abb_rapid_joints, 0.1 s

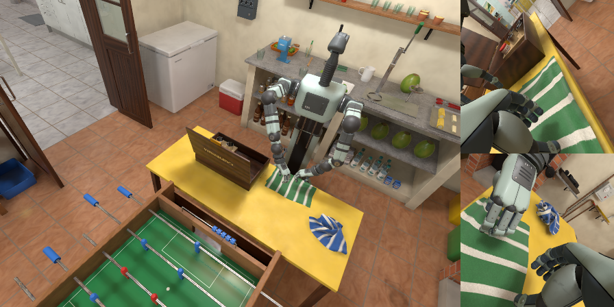R joints 103 7 35 83 1 -7 -65, 530 16 96, -3 1 -100, 45 89 0, 40, tips 13 13 105, 18 65 105, 3 65 105, -10 66 102. L joints 109 2 -7 101 -41 2 -75, 445 117 57, 0 0 -100, -29 96 0, 40, tips 13 -13 104, 18 -66 105, 3 -65 105, -11 -66 102. Torso joints 809. Base. Camera 1598 138 1281, -64 -30 -71, -49 87 8
T_ROB_R: MoveAbsJ [103.4,6.8,34.5,83.1,1.2,-7.1,-65.5], vmax, fine, tool0;
T_ROB_R: g_MoveTo 39.8;
T_ROB_R: Set_thumb [12.7,13.0,104.7];
T_ROB_R: Set_index [17.7,65.4,105.4];
T_ROB_R: Set_middle [3.2,65.4,105.3];
T_ROB_R: Set_ring [-10.5,65.9,102.5];
T_ROB_L: MoveAbsJ [108.7,2.4,-6.7,101.4,-41.3,2.2,-75.4], vmax, fine, tool0;
T_ROB_L: g_MoveTo 40.3;
T_ROB_L: Set_thumb [12.6,-12.8,104.3];
T_ROB_L: Set_index [17.7,-66.1,105.1];
T_ROB_L: Set_middle [3.1,-65.2,105.3];
T_ROB_L: Set_ring [-10.8,-66.0,102.1];
Set_torso [809.4];
Set_base [0.0,0.0,0.0];

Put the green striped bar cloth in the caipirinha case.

T_ROB_R: MoveAbsJ [98.7,1.9,33.6,72.2,-2.0,-16.2,-70.7], vmax, fine, tool0;
T_ROB_R: g_MoveTo 40.2;
T_ROB_R: Set_thumb [12.7,12.6,104.0];
T_ROB_R: Set_index [17.7,65.3,105.4];
T_ROB_R: Set_middle [3.3,65.6,105.4];
T_ROB_R: Set_ring [-10.7,65.4,102.3];
T_ROB_L: MoveAbsJ [107.7,0.2,-6.6,96.8,-42.9,-4.4,-78.4], vmax, fine, tool0;
T_ROB_L: g_MoveTo 40.1;
T_ROB_L: Set_thumb [12.2,-12.5,104.4];
T_ROB_L: Set_index [17.6,-66.1,105.1];
T_ROB_L: Set_middle [3.0,-65.3,105.3];
T_ROB_L: Set_ring [-10.8,-66.2,102.1];
Set_base [0.0,-0.1,0.0];
